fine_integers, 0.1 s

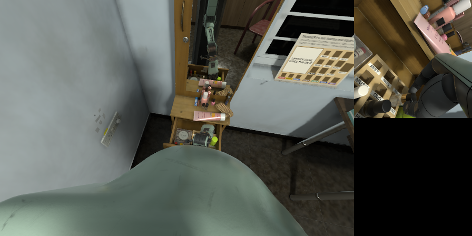R 532 -96 85, 4 -35 -94, 100 2 4, 7, tips 20 38 148, 21 74 150, 9 54 75, -14 51 67. Base. Camera 96 17 1005, 50 13 -86, 25 -97 0
53157,-9629,8495,19980,20191,-3204,690,1992,3806,14817,2146,7368,15011,854,5443,7541,-1365,5137,6730,0,0,0

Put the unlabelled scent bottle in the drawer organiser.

53160,-9630,8287,19976,20187,-3199,0,2181,4908,14516,2312,6188,14668,853,5445,7532,-1365,5216,6735,3,-1,-4
